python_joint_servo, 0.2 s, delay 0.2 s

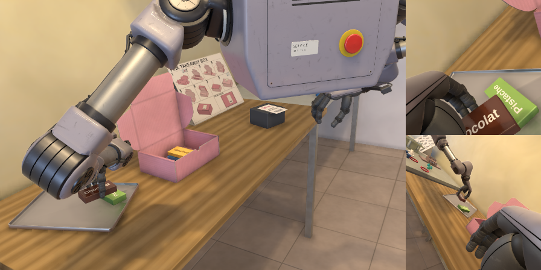R joints -32 81 135 116 -35 -69, 290 -240 982, 6 34 -94, 16 93 34, 34, tips 15 22 125, 23 71 126, 5 71 125, -13 72 122, -33 72 109. L joints -37 45 117 2 -52 63, 322 467 856, 0 0 -100, -89 -46 0, 45, tips 15 -15 124, 23 -76 125, 5 -76 125, -12 -42 56, -28 -39 51. Torso joints 518. Base. Camera -679 341 1387, 91 -18 -37, -22 -97 -6
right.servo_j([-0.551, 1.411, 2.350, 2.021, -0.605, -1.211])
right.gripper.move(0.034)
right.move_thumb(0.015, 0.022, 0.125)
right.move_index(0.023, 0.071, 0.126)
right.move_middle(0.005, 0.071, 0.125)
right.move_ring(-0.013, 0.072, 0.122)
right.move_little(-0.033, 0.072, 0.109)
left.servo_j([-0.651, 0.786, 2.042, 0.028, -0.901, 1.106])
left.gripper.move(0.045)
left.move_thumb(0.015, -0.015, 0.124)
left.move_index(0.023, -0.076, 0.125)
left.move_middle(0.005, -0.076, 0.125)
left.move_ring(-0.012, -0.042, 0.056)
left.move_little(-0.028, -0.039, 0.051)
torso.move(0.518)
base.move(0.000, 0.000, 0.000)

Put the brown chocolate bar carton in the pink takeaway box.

right.servo_j([-0.548, 1.403, 2.351, 2.012, -0.611, -1.203])
right.gripper.move(0.035)
right.move_thumb(0.015, 0.021, 0.125)
right.move_index(0.022, 0.072, 0.126)
right.move_little(-0.034, 0.073, 0.110)
left.servo_j([-0.471, 0.641, 2.108, 0.221, -0.987, 0.585])
left.gripper.move(0.031)
left.move_thumb(0.015, -0.028, 0.123)
left.move_index(0.022, -0.070, 0.125)
left.move_middle(0.005, -0.068, 0.124)
left.move_little(-0.027, -0.039, 0.052)
